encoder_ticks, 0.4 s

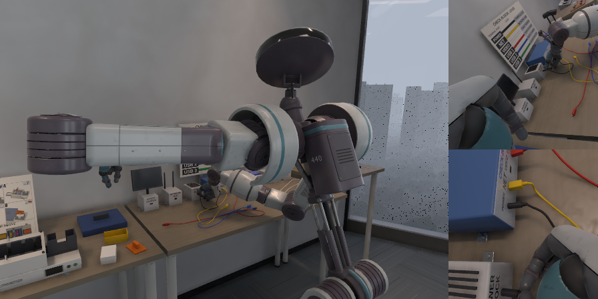R joints 54 13 -33 91 7 -85 152, 850 -61 834, 69 48 -54, -3 -73 -68, 0, tips 23 46 134, 28 65 136, 9 56 79. L joints 43 96 -25 107 128 -48 -53, 597 485 1087, 15 -10 -98, -60 78 -17, 9, tips 21 -37 153, 23 -79 155, 9 -54 93. Torso joints 481. Base. Camera -573 737 1425, 81 -55 -18, -56 -83 0
2661,2197,1671,3088,2130,1080,3779,0,23,46,134,28,65,136,9,56,79,2534,3139,1768,3268,3500,1505,1441,9,21,-37,153,23,-79,155,9,-54,93,481,0,0,2048

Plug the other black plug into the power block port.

2669,2193,1671,3073,2130,1089,3775,0,27,66,122,32,46,123,9,56,79,2533,3132,1773,3264,3492,1500,1445,9,22,-37,153,23,-79,155,9,-54,93,481,0,0,2048
